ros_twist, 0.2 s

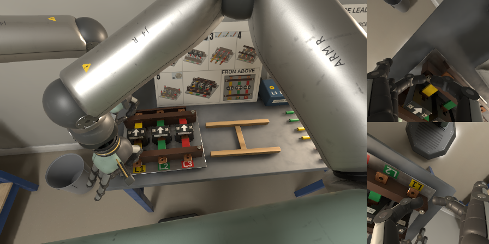R 329 129 82, 0 1 -100, -55 83 1, 16, tips 0 -18 129, 23 94 136, 0 16 131, -23 94 136. L 522 134 64, -1 0 -100, 62 -79 0, 7, tips 0 13 129, 23 -78 145, 0 -11 131, -23 -78 145. Base. Head -9 56. Camera 124 -10 591, 55 -9 -83, -16 -99 0

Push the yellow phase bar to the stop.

right_twist: {linear: {x: -0.037, y: -0.011, z: -0.082}, angular: {x: 0.00, y: 0.01, z: -1.10}}
right_gripper: {position: 0.016}
right_thumb: {thumb_x: 0.000, thumb_y: 0.000, thumb_z: 0.000}
right_index: {index_x: 0.000, index_y: 0.006, index_z: -0.006}
right_middle: {middle_x: 0.000, middle_y: 0.000, middle_z: 0.000}
right_ring: {ring_x: 0.000, ring_y: 0.006, ring_z: -0.006}
left_twist: {linear: {x: 0.000, y: 0.000, z: 0.000}, angular: {x: 0.00, y: 0.00, z: 0.00}}
left_gripper: {position: 0.000}
left_thumb: {thumb_x: 0.000, thumb_y: 0.000, thumb_z: 0.000}
left_index: {index_x: 0.000, index_y: 0.000, index_z: 0.000}
left_middle: {middle_x: 0.000, middle_y: 0.000, middle_z: 0.000}
left_ring: {ring_x: 0.000, ring_y: 0.000, ring_z: 0.000}
cmd_vel: {linear: {x: 0.000, y: 0.000}, angular: {z: 0.00}}
head: {pan: 0.00, tilt: 0.00}
